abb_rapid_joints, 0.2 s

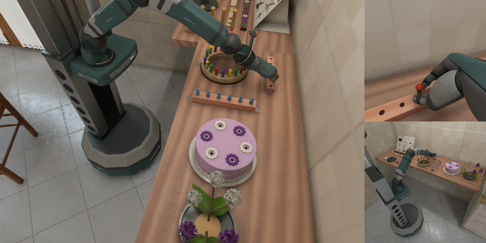R joints -10 43 76 4 53, 816 175 913, 36 55 -75, 87 -48 7, 5, tips 15 32 125, 16 60 126, 7 44 68. Torso joints 489. Base. Camera 802 -609 1537, -27 53 -80, 89 45 0
MoveAbsJ [-10.4,43.1,76.4,4.5,52.5], vmax, fine, tool0;
g_MoveTo 4.8;
Set_thumb [15.5,32.2,124.7];
Set_index [15.9,60.3,126.3];
Set_middle [6.8,43.5,67.7];
Set_torso [488.6];
Set_base [0.0,0.0,0.0];

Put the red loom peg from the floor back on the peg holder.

g_MoveTo 22.4;
Set_thumb [14.9,20.8,124.7];
Set_index [14.8,72.8,125.3];
Set_middle [6.8,43.5,69.6];
